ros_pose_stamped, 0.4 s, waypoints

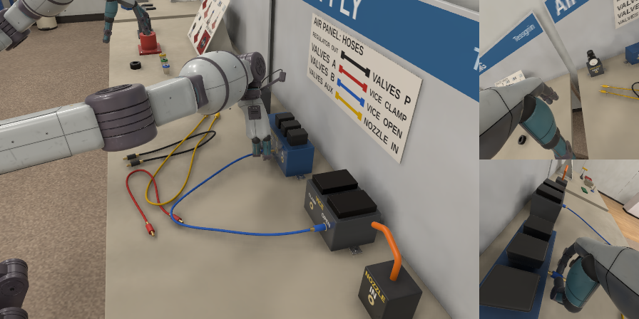R 946 -122 32, 14 13 -98, -35 -92 -17, 0, tips 28 42 133, 31 69 136, 9 56 79. L 678 380 281, 1 0 -100, -97 -25 -1, 119, tips 21 14 152, 30 -130 154, 6 -130 154. Base. Camera 515 -1001 678, 31 77 -56, 92 -38 -1
right_pose: {position: {x: 0.9464, y: -0.1215, z: 0.0320}, orientation: {x: -0.979, y: 0.182, z: -0.059, w: 0.077}}
right_gripper: {position: 0.0000}
right_thumb: {thumb_x: 0.0276, thumb_y: 0.0423, thumb_z: 0.1330}
right_index: {index_x: 0.0308, index_y: 0.0692, index_z: 0.1359}
right_middle: {middle_x: 0.0086, middle_y: 0.0560, middle_z: 0.0787}
left_pose: {position: {x: 0.6775, y: 0.3801, z: 0.2806}, orientation: {x: -0.790, y: 0.612, z: -0.003, w: 0.002}}
left_gripper: {position: 0.1190}
left_thumb: {thumb_x: 0.0214, thumb_y: 0.0135, thumb_z: 0.1519}
left_index: {index_x: 0.0299, index_y: -0.1296, index_z: 0.1536}
left_middle: {middle_x: 0.0058, middle_y: -0.1301, middle_z: 0.1545}
base: {forward: 0.0000, left: 0.0000, turn_left: 0.000}

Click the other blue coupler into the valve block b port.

right_pose: {position: {x: 0.9577, y: -0.1270, z: 0.0321}, orientation: {x: -0.986, y: 0.134, z: -0.049, w: 0.080}}
right_thumb: {thumb_x: 0.0304, thumb_y: 0.0585, thumb_z: 0.1246}
right_index: {index_x: 0.0305, index_y: 0.0551, index_z: 0.1269}
right_middle: {middle_x: 0.0086, middle_y: 0.0555, middle_z: 0.0790}
left_pose: {position: {x: 0.6775, y: 0.3801, z: 0.2806}, orientation: {x: -0.790, y: 0.613, z: -0.003, w: 0.002}}
base: {forward: 0.0001, left: 0.0000, turn_left: 0.000}
